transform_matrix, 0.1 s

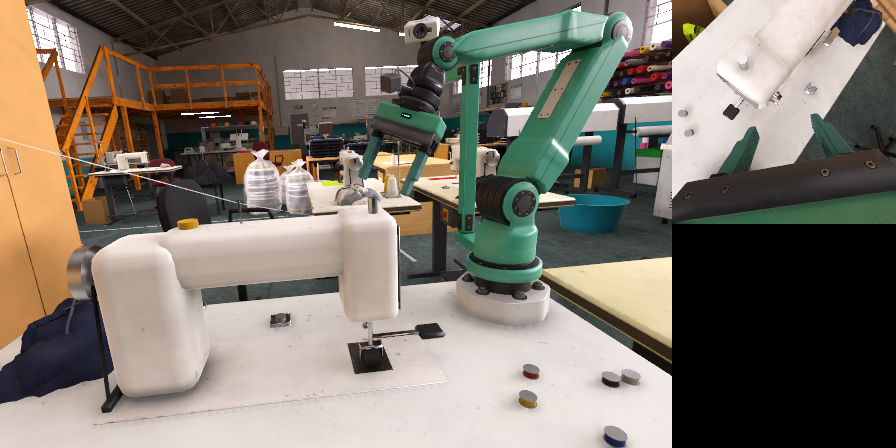R 246 43 1038, 44 8 -89, 72 -62 31, 72. Camera 390 651 1121, -9 -97 -24, -99 11 -6
matrix: 0.528 0.724 0.444 0.246 0.782 -0.618 0.078 0.043 0.331 0.306 -0.892 1.038; gripper: 0.072

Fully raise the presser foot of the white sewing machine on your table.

matrix: 0.764 0.582 0.279 0.216 0.582 -0.808 0.092 0.072 0.279 0.092 -0.956 0.995
